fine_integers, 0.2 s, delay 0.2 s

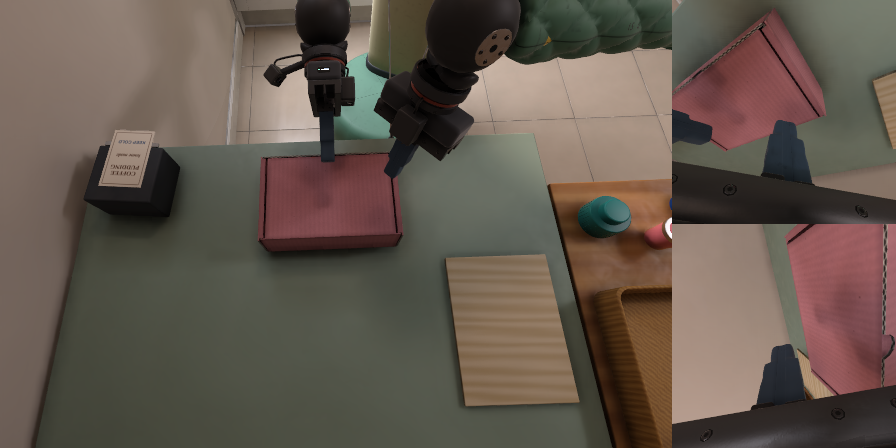R 796 103 147, 85 40 -34, -31 -15 -94, 0. L 785 207 161, 35 -13 -93, 35 94 0, 0. Base. Camera 1041 234 624, -29 -15 -95, -40 92 -2
79560,10323,14694,-16812,10669,-7535,0,78525,20708,16105,4864,27201,-895,0,0,0,0

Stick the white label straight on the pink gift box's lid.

79490,6143,14312,-16795,10753,-7585,3600,78532,20788,16086,4861,27194,-897,14,4,-2,1
